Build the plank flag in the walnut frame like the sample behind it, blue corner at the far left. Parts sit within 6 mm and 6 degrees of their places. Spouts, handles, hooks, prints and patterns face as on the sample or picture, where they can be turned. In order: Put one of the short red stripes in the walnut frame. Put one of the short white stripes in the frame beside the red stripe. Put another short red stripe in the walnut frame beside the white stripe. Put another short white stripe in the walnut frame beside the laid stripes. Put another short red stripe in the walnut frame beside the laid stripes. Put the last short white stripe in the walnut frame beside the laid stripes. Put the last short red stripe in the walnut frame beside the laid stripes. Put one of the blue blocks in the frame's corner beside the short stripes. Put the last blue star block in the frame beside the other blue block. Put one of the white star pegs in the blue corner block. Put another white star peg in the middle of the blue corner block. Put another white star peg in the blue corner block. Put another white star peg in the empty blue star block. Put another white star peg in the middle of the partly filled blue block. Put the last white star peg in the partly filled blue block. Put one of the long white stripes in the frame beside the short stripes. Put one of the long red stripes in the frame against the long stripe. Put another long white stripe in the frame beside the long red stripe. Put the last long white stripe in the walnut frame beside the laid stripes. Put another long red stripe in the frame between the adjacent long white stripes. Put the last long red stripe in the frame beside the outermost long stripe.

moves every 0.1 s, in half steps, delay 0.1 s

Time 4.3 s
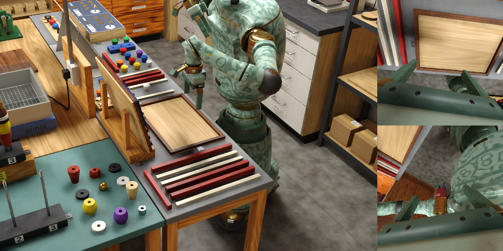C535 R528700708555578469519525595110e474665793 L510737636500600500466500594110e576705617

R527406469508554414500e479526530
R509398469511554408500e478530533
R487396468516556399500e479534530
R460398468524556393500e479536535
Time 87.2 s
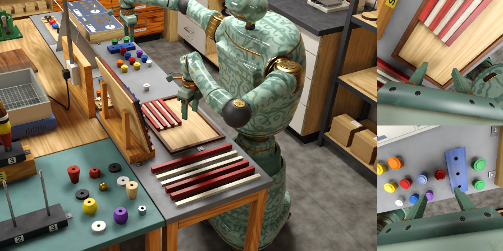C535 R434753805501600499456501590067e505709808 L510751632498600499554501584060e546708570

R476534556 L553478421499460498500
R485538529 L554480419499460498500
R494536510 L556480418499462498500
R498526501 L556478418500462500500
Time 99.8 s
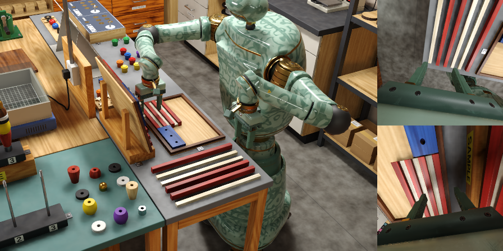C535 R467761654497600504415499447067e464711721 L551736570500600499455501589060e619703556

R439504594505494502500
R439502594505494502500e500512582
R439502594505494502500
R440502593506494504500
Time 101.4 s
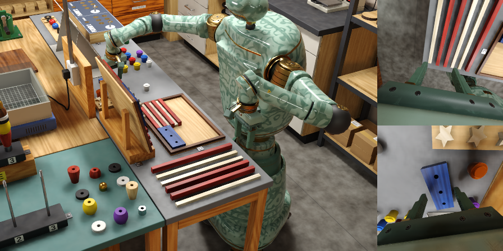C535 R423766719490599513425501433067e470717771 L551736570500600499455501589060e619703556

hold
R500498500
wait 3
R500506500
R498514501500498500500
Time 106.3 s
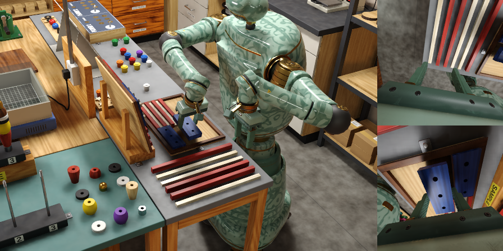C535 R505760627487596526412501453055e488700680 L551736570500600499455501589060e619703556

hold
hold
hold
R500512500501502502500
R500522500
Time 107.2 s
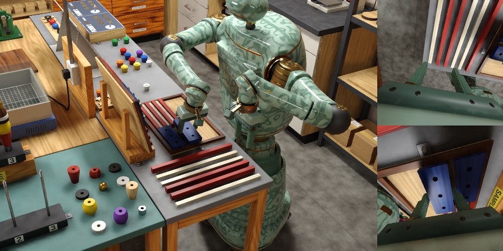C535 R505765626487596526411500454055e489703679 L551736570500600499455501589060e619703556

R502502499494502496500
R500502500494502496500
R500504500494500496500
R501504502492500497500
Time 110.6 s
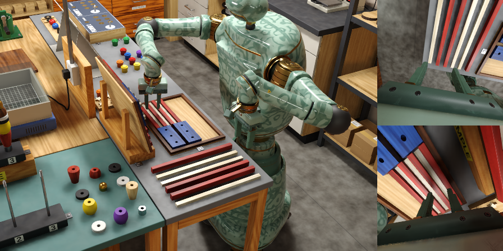C535 R468761659498600508401499488035e463704727 L551736570500600499455501589060e619703556

R423500570496520500500
R425498569496520500500
R423498570496522500500
R434504561496520500500
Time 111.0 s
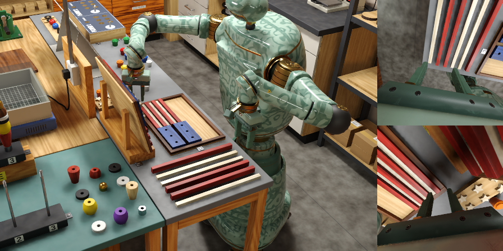C535 R452761674500600503400500504035e462706744 L551736570500600499455501589060e619703556

R456512541497512499500
R477512522498506501500
R489508510
R495504504
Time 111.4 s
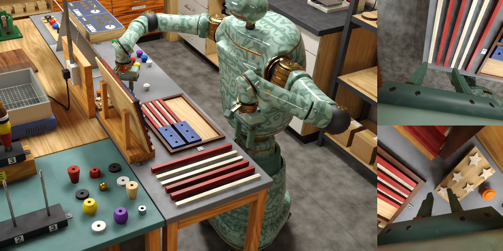C535 R441763684501600500401501514035e463708752 L551736570500600499455501589060e619703556

R499500503500502500500
hold
hold
R500500500
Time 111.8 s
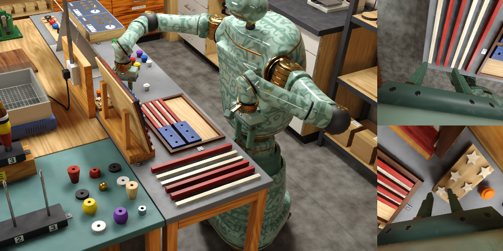C535 R440763684501600500401501515035e463708753 L551736570500600499455501589060e619703556

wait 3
R499508498501498502500
R496518495
R496524497
R500522500
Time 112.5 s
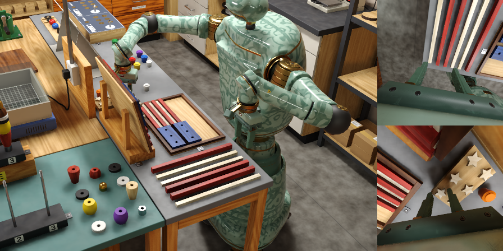C535 R440766684500600500401500514035e463710752 L551736570500600499455501589060e619703556

R501514502
R500504500
hold
R500500500500500500465
hold
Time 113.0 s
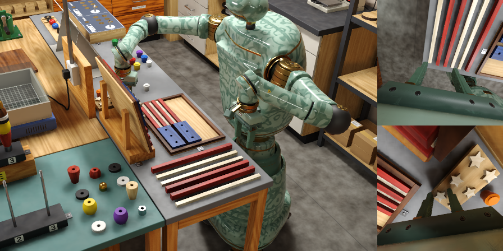C535 R440768684500600500401500514035e463711752 L551736570500600499455501589060e619703556

hold
hold
hold
R503496501
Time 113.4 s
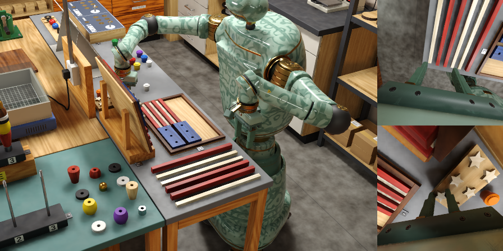C535 R439768684500600500401500514027e463711751 L551736570500600499455501589060e619703556

R503490501
R500480500
R500474500
R504466498
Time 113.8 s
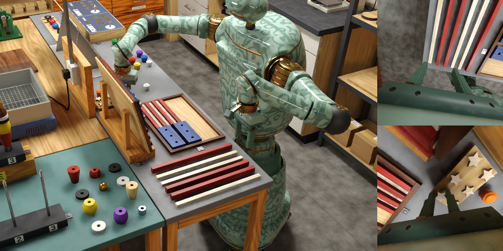C535 R440766684500600500401500514027e463710752 L551736570500600499455501589060e619703556

R507462492
R527468465
R547480437
R559490419
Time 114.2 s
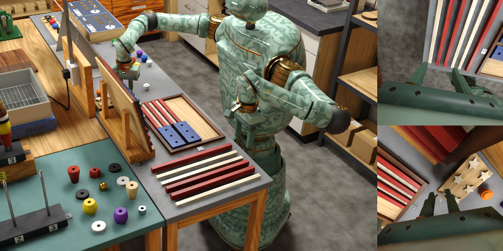C535 R444759679500600500401500514027e463706749 L551736571500600499455501589060e619703556

R561496415
R562500417
R564500416e503502423
R563498414
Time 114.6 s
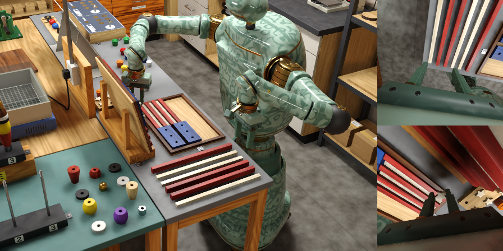C535 R457759661500600501401500514027e462704734 L551736570500600499455501589060e619703556

R563498414
R562498417
R562500417
R562500417
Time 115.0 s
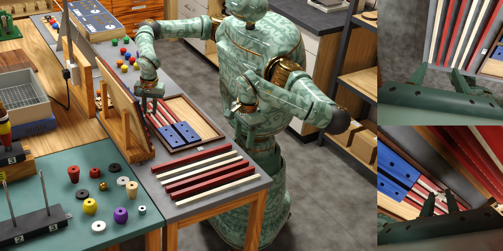C535 R470758642500600501401500514027e465703716 L551736570500600499455501589060e619703556

R561498415
R561498415497500499500
R562498417
R562500417
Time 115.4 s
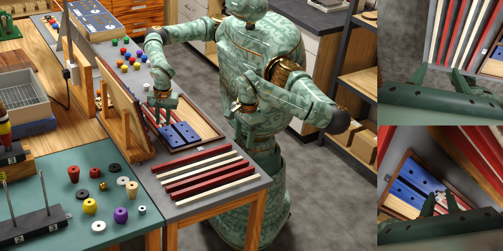C535 R483759624500600501401500514027e473702698 L551736570500600499455501589060e619703556

R559502420
R543508442
R522514467
R509512487
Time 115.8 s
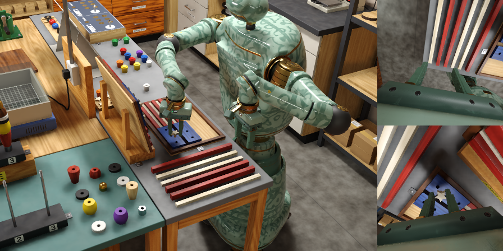C535 R494760610500600500401500514027e486703682 L551736570500600499455501589060e619703556

R505508496500500500500
hold
R502500499
hold
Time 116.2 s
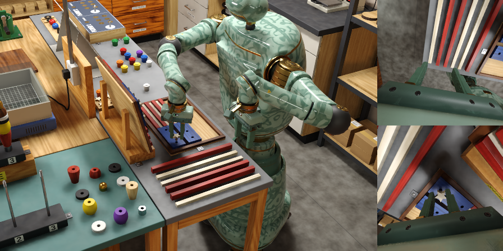C535 R495761608500600500401500514027e488705680 L551736570500600499455501589060e619703556

hold
hold
R500502500500502500500
R499506498500504500500
R502508499
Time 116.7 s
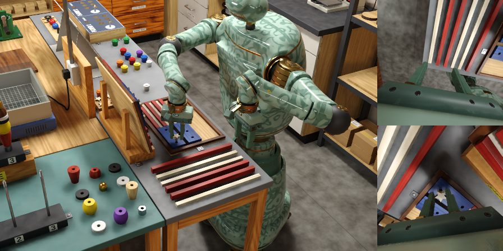C535 R495762608500600500401500515027e488705680 L551736570500600499455501589060e619703556

R502506499
R501504502
R501506502
R500508500
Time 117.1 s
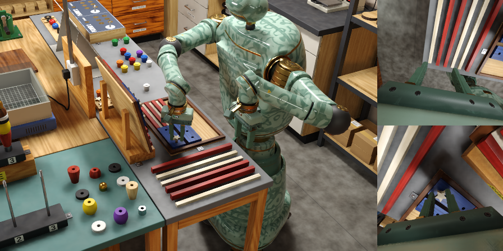C535 R495763608500600500401500516027e488706680 L551736570500600499455501589060e619703556

R500512500
R501516502
R501518502
R501514502
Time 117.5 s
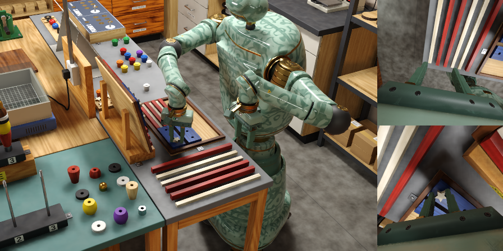C535 R495766608500600500401500516027e488707680 L551736570500600499455501589060e619703556

R500510500
hold
R500506500500500500500
R500504500
R500500500
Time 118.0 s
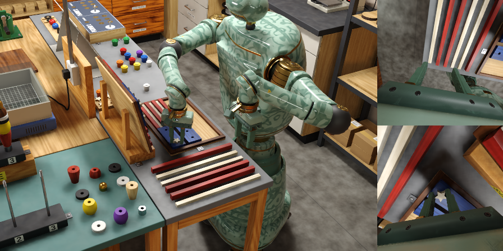C535 R495767608500600500401500516027e488708680 L551736571500600499455501589060e619703556

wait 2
R500498500500500500510
R500498500500500500507
hold
R501500502
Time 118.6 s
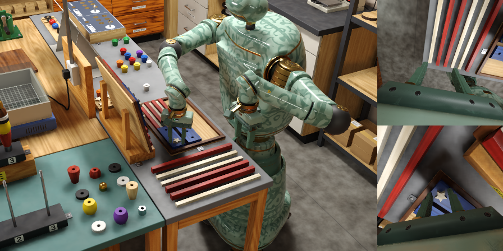C535 R495767608500600501401500516034e488708679 L551736570500600499455501589060e619703556

R501496502
R501492502
R500486500
R500480500
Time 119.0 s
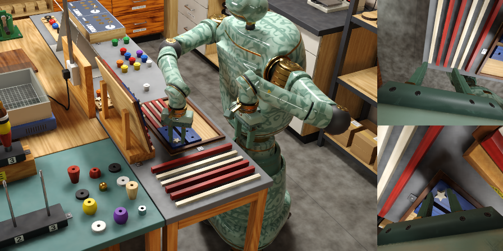C535 R495766608500600500401500516034e488707680 L551736570500600499455501589060e619703556

R495478509
R483478526500502500500
R468482549500506500500
R451490573500508500500
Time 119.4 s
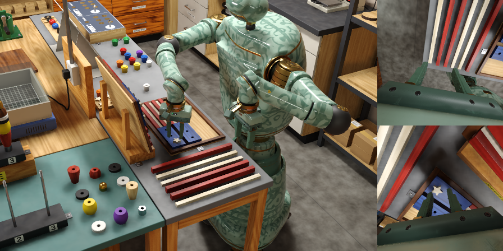C535 R493761611500600500402500517034e486705682 L551736570500600499455501589060e619703556

R440498587500510500500
R436500593500512500500
R438500592502510499500
R436500593502510499500
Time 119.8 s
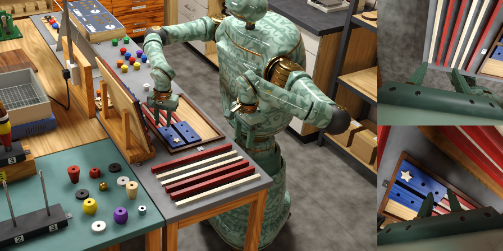C535 R480761629499600499403500525034e473703699 L551736570500600499455501589060e619703556

R436500593502510499500
R436500593502512499500
R436500593502512499500
R436500593500510500500
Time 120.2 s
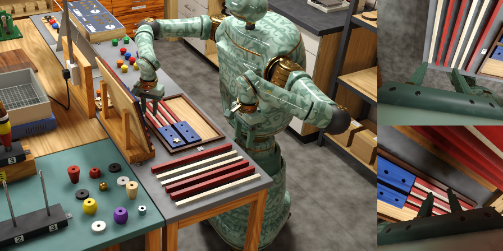C535 R466761649500600500405500533034e465702718 L551736570500600499455501589060e619703556

R438502592500510500500
R438502592503510501500
R438500592503510501500
R437498590502510499500
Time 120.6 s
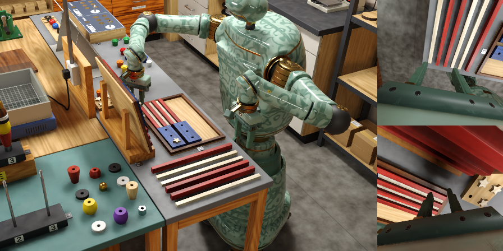C535 R452761668500600500408500539034e462703738 L551736570500600499455501589060e619703556

R437500590500512500500
R437502590500512500500
R447504579500508500500
R464510555503506501500
